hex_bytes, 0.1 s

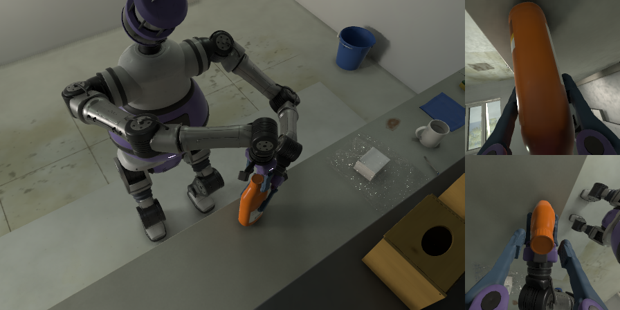R 114 914 567, 1 100 0, -61 1 79, 58. L 114 1053 565, -51 64 -57, 75 0 -66, 60. Camera 1168, 3 81 58, 100 -4 0

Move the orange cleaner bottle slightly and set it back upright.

81481076684B7C87A66BF8008008008008008007E4
